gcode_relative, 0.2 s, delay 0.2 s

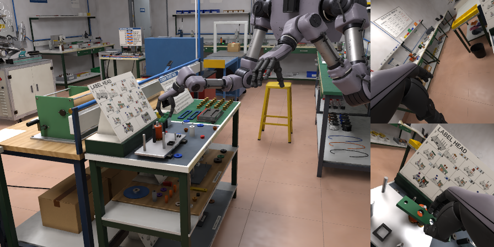R 527 -378 959, 2 -2 -100, 73 -69 3, 24, tips 15 25 124, 22 65 125, 5 64 125, -12 43 56, -28 40 51. L 438 231 1196, 13 16 -98, -99 11 -12, 96, tips 15 12 123, 26 -105 124, 5 -106 125, -16 -106 122, -40 -102 103. Base. Camera 1271 1083 1424, -48 -82 -30, -86 51 -2

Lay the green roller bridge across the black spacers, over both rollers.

T1 G91 G1 X3.6 Y-7.0 Z-0.5 A-0.3 B0.0 C-1.3 S9.8
T1 M100 (thumb) 0.0 -0.9 0.0
